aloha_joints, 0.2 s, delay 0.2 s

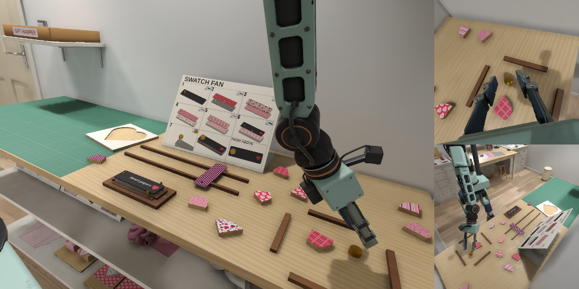R joints 20 47 1 110 54 -22 150, 575 -283 76, 42 -47 -78, -74 -67 0, 48. Torso joints 410. Camera 70 -263 413, 76 52 -40, 59 -80 7
[0.356, 0.827, 0.015, 1.923, 0.946, -0.384, 2.622, 0.35, 0.410]

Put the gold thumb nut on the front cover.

[0.389, 0.917, 0.046, 1.863, 0.890, -0.417, 2.658, 0.35, 0.410]
